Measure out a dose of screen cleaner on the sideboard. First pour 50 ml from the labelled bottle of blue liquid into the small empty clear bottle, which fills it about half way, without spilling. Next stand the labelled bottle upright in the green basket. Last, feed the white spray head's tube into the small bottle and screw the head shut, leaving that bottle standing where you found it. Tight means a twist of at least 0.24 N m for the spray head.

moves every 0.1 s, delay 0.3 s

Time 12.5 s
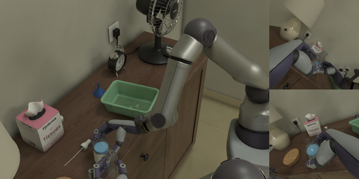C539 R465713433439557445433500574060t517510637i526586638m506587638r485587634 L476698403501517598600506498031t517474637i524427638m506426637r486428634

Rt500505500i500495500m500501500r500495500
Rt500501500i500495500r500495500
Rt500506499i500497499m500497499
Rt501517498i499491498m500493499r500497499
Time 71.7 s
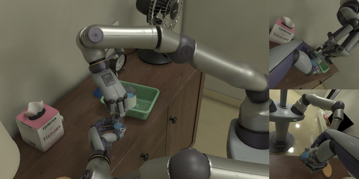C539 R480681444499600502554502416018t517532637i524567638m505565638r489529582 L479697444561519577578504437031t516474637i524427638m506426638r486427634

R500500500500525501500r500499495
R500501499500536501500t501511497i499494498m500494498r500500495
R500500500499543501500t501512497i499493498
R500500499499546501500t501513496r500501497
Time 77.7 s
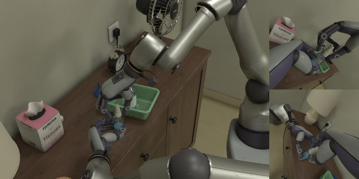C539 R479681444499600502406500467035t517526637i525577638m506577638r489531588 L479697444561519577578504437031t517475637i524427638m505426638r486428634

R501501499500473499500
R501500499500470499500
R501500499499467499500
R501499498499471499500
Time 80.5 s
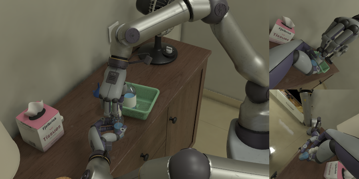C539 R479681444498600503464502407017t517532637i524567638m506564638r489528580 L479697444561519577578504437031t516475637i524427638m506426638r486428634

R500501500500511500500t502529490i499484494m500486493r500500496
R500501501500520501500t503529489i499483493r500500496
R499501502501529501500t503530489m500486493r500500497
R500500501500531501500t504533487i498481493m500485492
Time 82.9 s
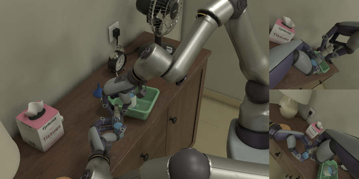C539 R479681445498600503405497530014t516533637i524565638m505562638r489528570 L479697444561519577578503437031t517474637i524426639m506426638r486427634

R501500501500518500500
R501500501500510500500t509534487i499482493
R500501500
hold
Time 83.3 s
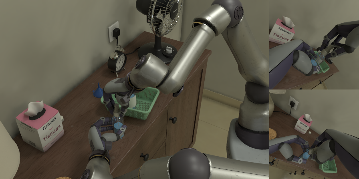C539 R479681445498600502424497564014t512533636i524564638m505563638r489528570 L479697444562519576577504437031t517474637i524426639m505426638r486427634

Rt511534486
R500500501501501500500
R500500501500505500500
R500500500500510500500t512534486
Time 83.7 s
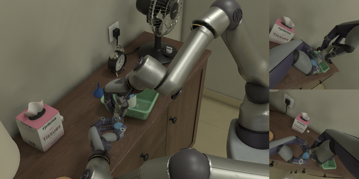C539 R479681445498600502427497568014t512533636i524564638m506563638r489528570 L479697444562519576577504437031t516474637i524426639m505426638r486427634

R500500500500517500500
R501500500500521501500
R501500500500519501500
R500500500500514500500t514534486i498481492 Lt502469490r500504499
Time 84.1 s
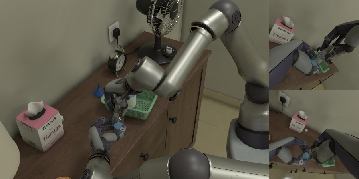C539 R479681445498600503434497575014t512533636i524564638m506563638r489528570 L479697444562519576577504436031t516474637i524426639m505426638r486427634

hold
R500501500500503500500
Rt516534486
hold
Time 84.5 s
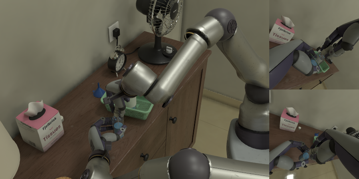C539 R479681445498600503454497589014t511533636i524564638m506563638r489528570 L479697444562519576577504436031t516474637i524426639m505426638r486427634

Rt517535485
R500500501500505500500
R501500501500510500500
R500500500500513500500t518535485
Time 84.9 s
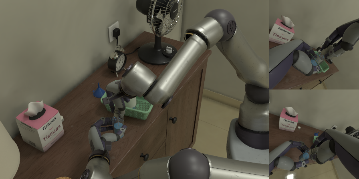C539 R480682445498600503455497589014t511533636i524564638m506563638r489528570 L479697444562519576577504436031t516474637i524426639m505425639r486427634

R500500500500512500500
R500500500500508500500
Rt519535485
hold
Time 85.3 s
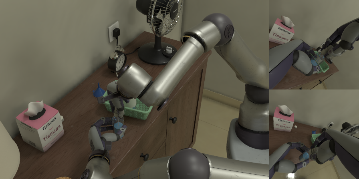C539 R480682445498600503467497594014t511533636i524564638m506563638r489528570 L479697444562519576577504436031t516474637i524426639m506425639r486427634

hold
R500500500500504500500
R500500500500507501500
R500500500500508501500t519535485i498480491m500488493
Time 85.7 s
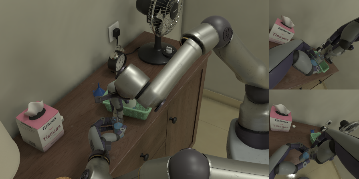C539 R480682445498600503471497596013t513533636i524565638m506561637r489528570 L479697444562519576577504436031t516473637i524426639m506425639r486427634

R500500501500507500500
R500500501500505499500
R500500500
hold
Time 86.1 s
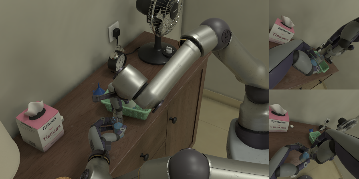C539 R480681445497600503478497598013t513533636i524565638m506560637r489528570 L479697444562519576577504436031t516473637i524426639m506425639r486426634

hold
Rt511518494i499489496m500494497
Rt499500500i500499500m500501500
Rt500499500i500501500
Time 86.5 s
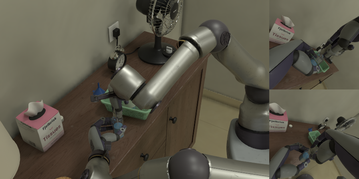C539 R480682445498600503480497598013t514533636i524565638m505560637r489528570 L479697444562519576577504436031t516473636i524426639m506425639r486426634

Rt501499500i500502500m500501500
Rt502499500i500502500m500503500
Rt501498500i500503500m500504500
Rt503493500i501508500m500512501r500501507
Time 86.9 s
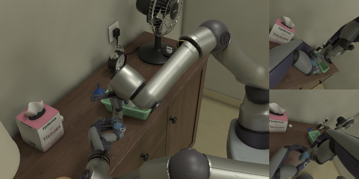C539 R480681445498600503481497598016t512531637i524567638m506561637r489528570 L479697444562519576577504437031t517473637i524427639m505425639r486427634

Rt504488500i501513500m500517501r500501510
Rt504484500i501516500m500519501r500501510
Rt502492500m500513500r500502510
Rr500502508
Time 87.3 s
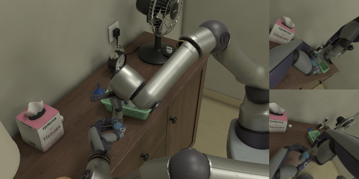C539 R480681445498600503481497598027t514527637i524572638m505569637r489528574 L479697444561519577577504437031t517474637i524427639m506426638r486427634

Rt500501500r500502506
Rt500501500m500501500
hold
Rr500500501
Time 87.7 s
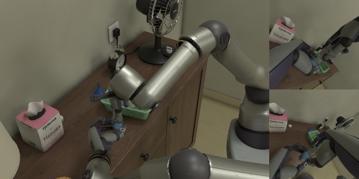C539 R480681445498600503481497598053t517516637i526586638m505585638r489530586 L479697444561519577578504437031t517474637i524427638m506426638r486427634

hold
R500495501
R500486501500499500500
R501478502500495500500
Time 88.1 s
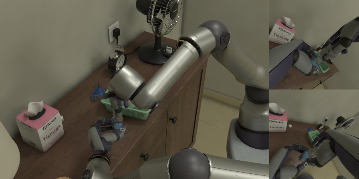C539 R480682445498600503481497598052t517517637i526586638m506586638r489531588 L479697444561519577578504437031t517474637i524427638m506426638r486427634

R502472505500488500500
R503473508500481500500
R504477510500476499500
R505480513499473499500
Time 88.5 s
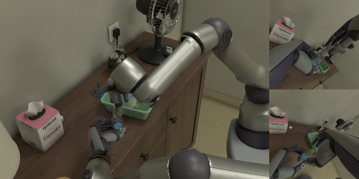C539 R480675446498600503476497597052t517517637i526586638m506586638r489531588 L479697444561519577578504437031t517474637i524427638m506426638r486427634

R506482516499471499500
R507484520499469499500
R508488523499469499500
R510491526499470499500
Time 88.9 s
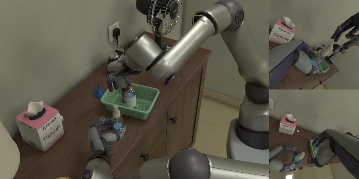C539 R482665451498600502442498581052t517517637i526586638m505586638r489531588 L479697444561519577578504437031t517474637i524427638m506426638r486427634

R511493528499471499500
R512494531499474500500
R512495534499477500500
R512497532499482499500
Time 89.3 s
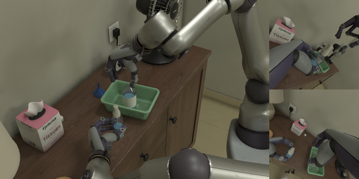C539 R486660461500600501412499547052t517517637i526586638m505586638r489531588 L479697444561519577578504437031t517474637i524427638m506426638r486427634

R510499526500490499500
R506500517500496500500
R503500508
hold
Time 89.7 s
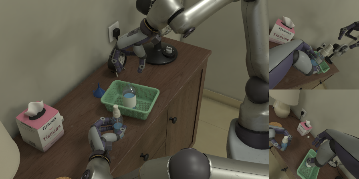C539 R491658475500600500402500518052t517517637i526586638m506586638r489531588 L479697444561519577578504437031t517474637i524427638m506426638r486427634

hold
L501500500500496500500
L502500501500490500500
L503500502500484500500
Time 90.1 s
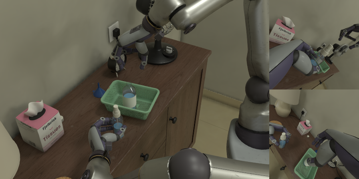C539 R492658478500600500401500516052t517517637i526586638m505586638r489531588 L479697444561519577578504437031t517474637i524427638m505426638r486427634

L504500502499480500500
L506501502499478500500
L506502502499478500500
L505502503499476500500
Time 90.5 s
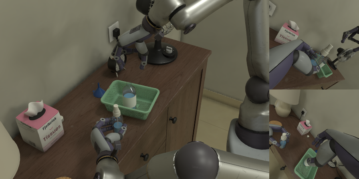C539 R492658478500600500401500516052t517517637i526586638m505586638r489531588 L479697445547519586587504452031t517474637i524427638m505426638r486427634

L505501503499475500500
L506502504499474500500
L506502505499474500500
L506503506499473499500
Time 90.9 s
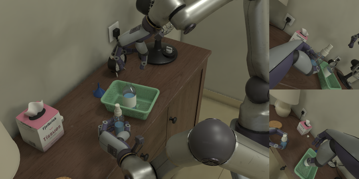C539 R492658478500600500401500516052t517517637i526586638m506586638r489531588 L481698446515520597599503484031t517474637i524427638m505426638r486427634

L506503506500472499500
L506504508500471500500
L506505509499471500500
L506507510499471500500
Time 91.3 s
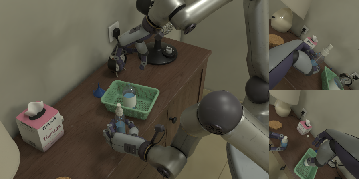C539 R492658478500600500401500516052t517517637i526586638m505586638r489531588 L482700447472522593596502529031t517474637i524427638m506426638r486427634

L506509511500471501500
L506511511500473501500
L505513511500475500500
L504517511500479500500
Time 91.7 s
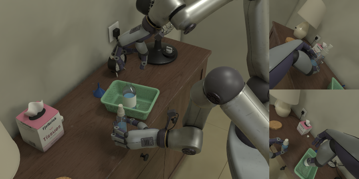C539 R492658478500600500401500516052t517517637i526586638m506586638r489531588 L483703449439524576578503562031t517474637i524427638m505426638r486427634

L504521511500484500500
L504520508500488500500
L502518505500492500500
L501517503500496500500
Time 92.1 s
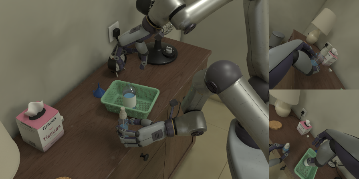C539 R492658478500600500401500516052t517517637i526586638m506586638r489531588 L485711453416524549551504586031t517474637i524427638m505426638r486427634

L501516502500498500500
L501513501t501470491i498519494m500512495
L500508501
L499504500
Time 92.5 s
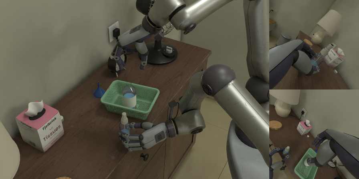C539 R492658478500600500401500516052t517517637i526586638m506586638r489531588 L486718454412525541544504590031t517474637i524427638m505426638r486427634

hold
hold
Lt501476494i499514496m500508497r500503499
Lt500492499i500505499m500503499r500501500
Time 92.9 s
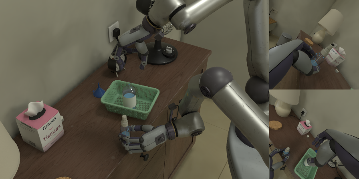C539 R492658478500600500401500516052t517517637i526586638m506586638r489531588 L486720454412524541543504590031t517474637i524428638m505426638r486428634

Lt500501500i500499500m500499500r500499500
Lt500501500i500498500m500498500r500498500
Lt500501500i500498500m500498500r500497500
Lt499501500i500498500m500498500r500497500
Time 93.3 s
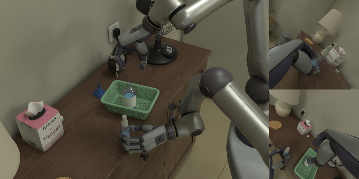C539 R492658478500600500401500516052t517517637i526586638m506586638r489531588 L486720454412524541543504590032t517476637i524427638m506426638r486428634

Lt499504500i501494500m500495500r499493500
Lt499509499i501489499m500490500r499489500
Lt500513500i501485500m500485500r499487500
Lt500515500i502483500m500483500r499485500
